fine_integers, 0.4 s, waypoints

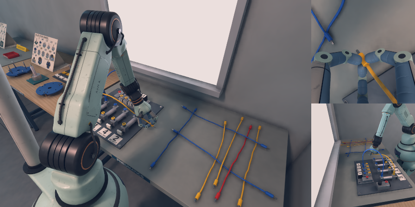R 407 30 43, 8 -47 -88, -14 87 -48, 9, tips 0 -11 129, 12 5 131, -12 5 132. Base. Camera -120 -369 693, 65 46 -60, 57 -82 -1
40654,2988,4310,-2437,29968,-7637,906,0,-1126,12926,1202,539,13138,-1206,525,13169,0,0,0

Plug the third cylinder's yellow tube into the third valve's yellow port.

43301,6757,7484,148,27111,-4517,0,0,-929,12928,-7,374,12443,-16,334,12388,-4,-19,1
